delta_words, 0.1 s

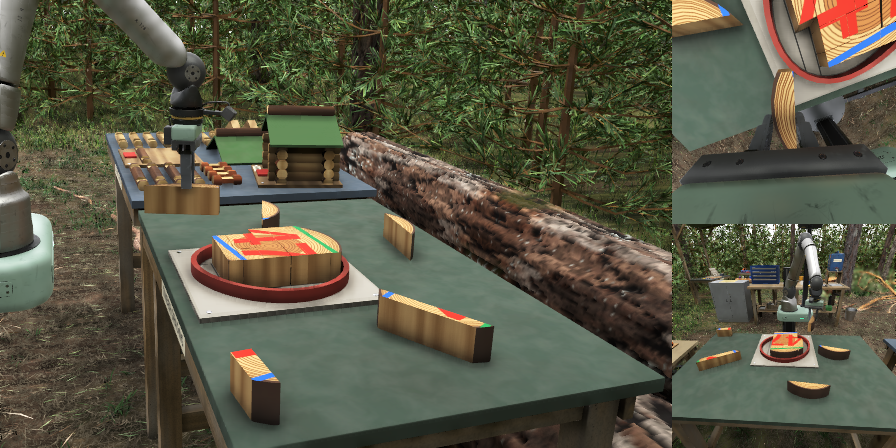R -295 336 1444, 0 100 0, 6 0 -100, 32. Base. Camera 497, 1 28 96, 100 -4 0

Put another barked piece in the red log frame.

R right 10 near 23 ccw 16 close 10
